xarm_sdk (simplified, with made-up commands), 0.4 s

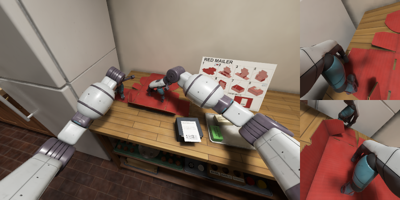R 805 -58 22, 1 0 -100, 59 81 1, 61, tips 20 0 153, 20 109 154, 9 54 92. L 847 200 12, -5 -4 -100, -88 -48 6, 28, tips 24 -24 134, 25 -92 135, 8 -54 93. Base. Head -2 44. Camera 190 -3 593, 72 -2 -70, -3 -100 0
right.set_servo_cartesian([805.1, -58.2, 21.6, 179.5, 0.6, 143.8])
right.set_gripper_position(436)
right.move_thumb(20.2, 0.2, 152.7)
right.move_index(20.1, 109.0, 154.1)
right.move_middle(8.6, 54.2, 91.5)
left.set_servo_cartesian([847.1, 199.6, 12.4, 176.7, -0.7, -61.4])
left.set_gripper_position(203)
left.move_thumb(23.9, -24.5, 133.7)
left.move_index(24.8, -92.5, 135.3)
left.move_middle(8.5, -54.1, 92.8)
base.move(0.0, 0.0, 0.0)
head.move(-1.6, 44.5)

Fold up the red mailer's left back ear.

right.set_servo_cartesian([804.5, -58.6, 0.6, 179.8, 0.3, 144.0])
right.set_gripper_position(326)
right.move_thumb(21.3, 5.4, 152.7)
right.move_index(21.5, 109.6, 155.2)
right.move_middle(8.7, 54.3, 90.9)
left.set_servo_cartesian([857.9, 194.3, 37.7, 177.6, -1.1, -67.0])
left.set_gripper_position(245)
left.move_thumb(20.9, -20.1, 139.8)
left.move_index(22.8, -96.5, 141.3)
left.move_middle(8.6, -54.2, 92.9)
